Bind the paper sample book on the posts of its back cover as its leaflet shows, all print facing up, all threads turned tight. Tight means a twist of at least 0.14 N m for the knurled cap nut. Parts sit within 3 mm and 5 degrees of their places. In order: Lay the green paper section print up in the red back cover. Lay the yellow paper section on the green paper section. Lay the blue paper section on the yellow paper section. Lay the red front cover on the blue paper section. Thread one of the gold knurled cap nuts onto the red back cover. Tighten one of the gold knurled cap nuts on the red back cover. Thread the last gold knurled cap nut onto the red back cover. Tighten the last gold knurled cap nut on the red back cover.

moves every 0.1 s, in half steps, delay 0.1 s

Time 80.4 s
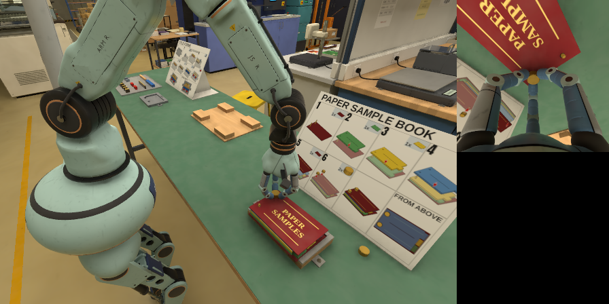C535 R529615365500600499416500555017t500484646i515508646m486509647e473488376

R500498500499616502500t500509495i488494494m512492493
R500500500499620502500t500510495i487493493m513491492
R500500500499620502500
R500498500500618500500m513491493
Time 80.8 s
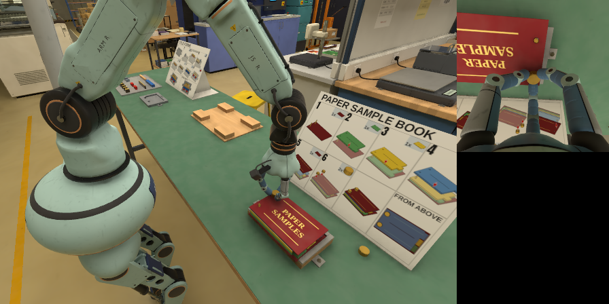C535 R529615365499600499495501600016t500485646i515508646m486509646e473488376

R500498500500618500500
R500498500500622500500
R500498500499620502500
R500498500499622502500
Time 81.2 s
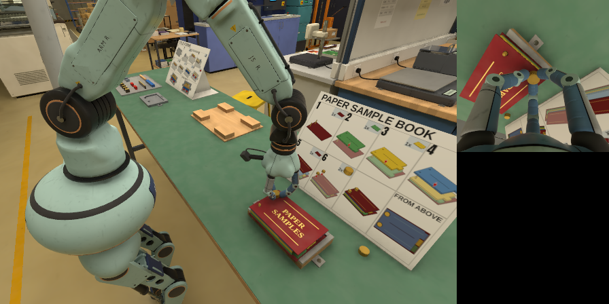C535 R529615365499600500574501567016t500485646i515508646m486509646e473488376

R500498500500618500500
R500498500500618500500
R500498500500622500500
R500500500500620500500
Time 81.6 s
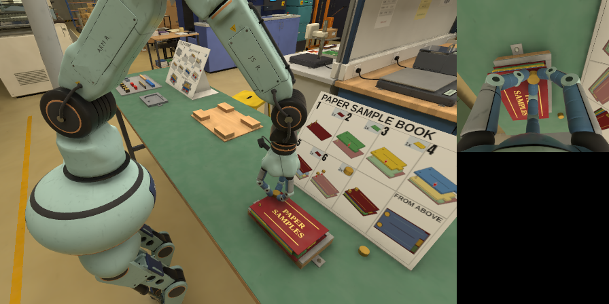C535 R529615365499600501599501484016t500485646i515508646m486509646e473488376

R498498499500618500500
R498498499500620500500i486495493m512491493
R500498500500622500500
R500500500500620500500
